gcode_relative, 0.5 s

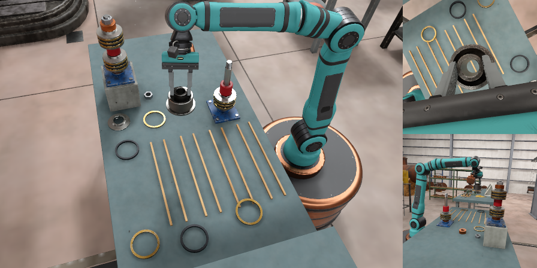R 703 26 384, 14 48 -86, 96 -28 0, 42. Camera 890 746 1111, -22 -58 -79, -95 30 4

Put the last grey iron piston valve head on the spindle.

G91 G1 X-91.6 Y-73.5 Z-2.2 A0.0 B0.2 C0.4 S26.9
